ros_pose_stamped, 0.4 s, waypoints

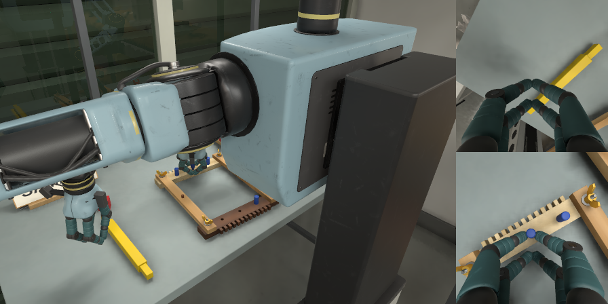R 510 -62 39, 32 -22 -92, -57 -82 -1, 9, tips 18 -14 130, 19 11 131, -19 7 130, -19 -6 130. L 335 325 107, 0 -1 -100, 64 -77 1, 0, tips 19 6 131, 19 -7 131, -19 -7 130, -19 6 130. Base. Camera -270 458 641, 65 -56 -50, -65 -76 1
right_pose: {position: {x: 0.5096, y: -0.0624, z: 0.0390}, orientation: {x: 0.935, y: -0.295, z: 0.188, w: 0.056}}
right_gripper: {position: 0.0087}
right_thumb: {thumb_x: 0.0184, thumb_y: -0.0136, thumb_z: 0.1303}
right_index: {index_x: 0.0186, index_y: 0.0113, index_z: 0.1306}
right_middle: {middle_x: -0.0186, middle_y: 0.0066, middle_z: 0.1301}
right_ring: {ring_x: -0.0186, ring_y: -0.0056, ring_z: 0.1304}
left_pose: {position: {x: 0.3348, y: 0.3249, z: 0.1069}, orientation: {x: 0.941, y: 0.338, z: 0.001, w: 0.003}}
left_gripper: {position: 0.0000}
left_thumb: {thumb_x: 0.0190, thumb_y: 0.0063, thumb_z: 0.1306}
left_index: {index_x: 0.0186, index_y: -0.0068, index_z: 0.1306}
left_middle: {middle_x: -0.0186, middle_y: -0.0067, middle_z: 0.1304}
left_ring: {ring_x: -0.0186, ring_y: 0.0064, ring_z: 0.1304}
base: {forward: 0.0000, left: 0.0000, turn_left: 0.000}

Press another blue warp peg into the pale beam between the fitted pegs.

right_pose: {position: {x: 0.5096, y: -0.0624, z: 0.0410}, orientation: {x: 0.933, y: -0.299, z: 0.191, w: 0.055}}
right_gripper: {position: 0.0062}
right_thumb: {thumb_x: 0.0184, thumb_y: -0.0136, thumb_z: 0.1299}
right_index: {index_x: 0.0186, index_y: 0.0108, index_z: 0.1301}
right_middle: {middle_x: -0.0186, middle_y: 0.0061, middle_z: 0.1296}
right_ring: {ring_x: -0.0186, ring_y: -0.0051, ring_z: 0.1299}
left_pose: {position: {x: 0.3353, y: 0.3251, z: 0.1065}, orientation: {x: 0.941, y: 0.338, z: 0.001, w: 0.003}}
left_thumb: {thumb_x: 0.0190, thumb_y: 0.0042, thumb_z: 0.1294}
left_index: {index_x: 0.0186, index_y: -0.0032, index_z: 0.1292}
left_middle: {middle_x: -0.0186, middle_y: -0.0036, middle_z: 0.1289}
left_ring: {ring_x: -0.0186, ring_y: 0.0033, ring_z: 0.1290}
base: {forward: -0.0001, left: -0.0004, turn_left: 0.000}
